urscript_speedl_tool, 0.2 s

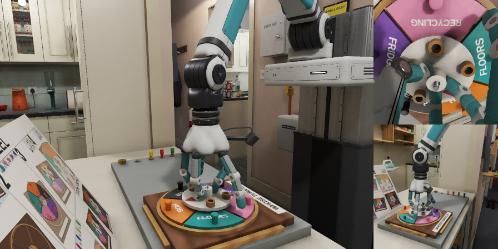R 39 236 537, 0 100 0, -91 0 -41, 20, tips 0 -18 146, 89 -29 145, 11 15 146, -11 15 146, -100 -32 140. Base. Camera 319, 0 16 99, 100 3 0

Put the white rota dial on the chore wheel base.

speedl(in_tool([0.000, 0.000, 0.020, 0.00, 0.00, 0.00]), a=5)
rq_move(247)
set_thumb([0.000, 0.000, 0.000])
set_index([0.000, 0.000, 0.000])
set_middle([0.000, 0.000, 0.000])
set_ring([0.000, 0.000, 0.000])
set_little([0.000, 0.000, 0.000])
set_base([0.000, 0.000, 0.00])
